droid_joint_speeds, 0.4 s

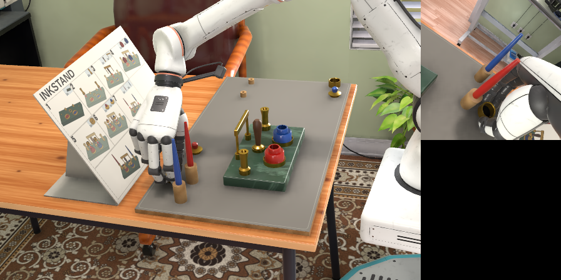R joints -7 30 90 20 77 -129, 607 207 774, 0 0 -100, -9 100 0, 26, tips 21 42 176, 34 89 178, 8 89 178, -14 57 90, -30 56 81. Torso joints 322. Camera -6 1199 1513, 40 -77 -50, -91 -41 -8

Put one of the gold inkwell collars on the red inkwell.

[0.00, -0.15, -0.17, -0.20, 0.31, 0.11, 0.92, 0.000, 0.000, 0.000, 0.000, -0.002, 0.000, 0.000, 0.000, 0.000, 0.001, 0.002, -0.016, -0.001, 0.005, -0.012, 0.000]
